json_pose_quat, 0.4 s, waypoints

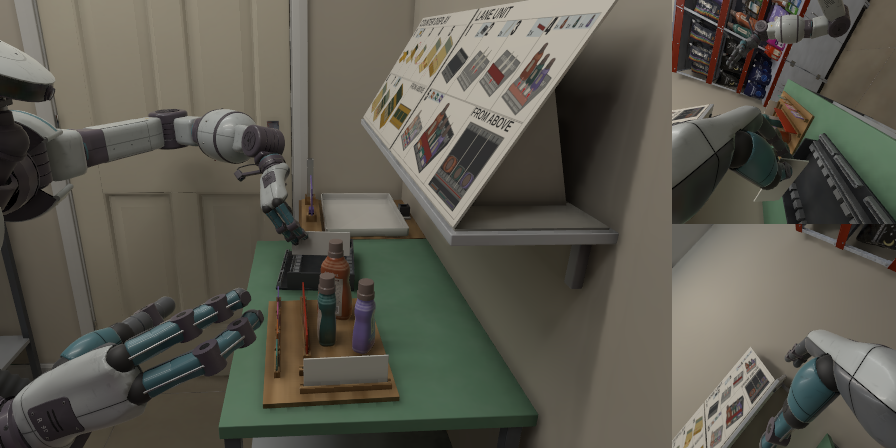R 544 -509 291, 71 68 17, 60 -71 36, 119, tips 21 -14 152, 30 130 154, 6 130 155. L 710 103 115, 51 -19 -84, 24 97 -7, 0, tips 22 -49 152, 31 -66 154, 5 -67 154. Camera 602 -949 548, 18 92 -36, 98 -18 2
{"right": {"position": [0.544, -0.509, 0.291], "rotation": [0.151, -0.543, -0.346, -0.750], "gripper": 0.119, "thumb": [0.021, -0.014, 0.152], "index": [0.030, 0.130, 0.154], "middle": [0.006, 0.130, 0.155]}, "left": {"position": [0.710, 0.103, 0.115], "rotation": [0.273, 0.109, 0.953, -0.069], "gripper": 0.000, "thumb": [0.022, -0.049, 0.152], "index": [0.031, -0.066, 0.154], "middle": [0.005, -0.067, 0.154]}}

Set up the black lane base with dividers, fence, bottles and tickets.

{"left": {"position": [0.715, 0.101, 0.096], "rotation": [0.273, 0.102, 0.955, -0.062], "thumb": [0.025, -0.069, 0.144], "index": [0.030, -0.053, 0.148], "middle": [0.006, -0.058, 0.150]}}
